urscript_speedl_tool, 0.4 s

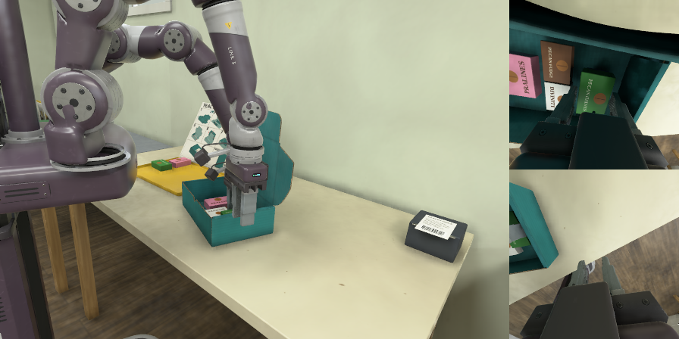R -8 300 590, 0 100 0, 46 0 -89, 30. L -28 398 800, 0 100 1, 47 0 -88, 62. Base. Camera 451, 2 32 95, 100 -5 0

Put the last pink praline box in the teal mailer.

speedl(in_tool([0.000, 0.000, 0.000, 0.00, 0.00, 0.00]), a=5) # right
rq_move(174) # right
speedl(in_tool([0.001, 0.001, -0.012, 0.00, 0.00, 0.00]), a=5) # left
rq_move(87) # left
set_base([0.000, 0.000, 0.000])
